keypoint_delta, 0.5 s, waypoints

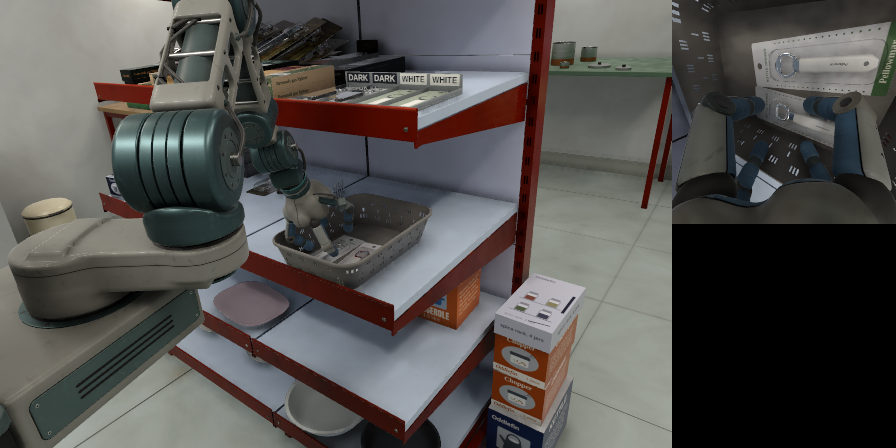R -58 461 958, 29 87 40, -93 35 -8, 75, tips 0 -47 158, 47 0 158, 0 47 158, -46 0 158. Camera 511, -3 41 91, 100 8 0

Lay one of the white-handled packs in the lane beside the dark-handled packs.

R500516500472510497531488503t500514500i486500500m500486499r515500500
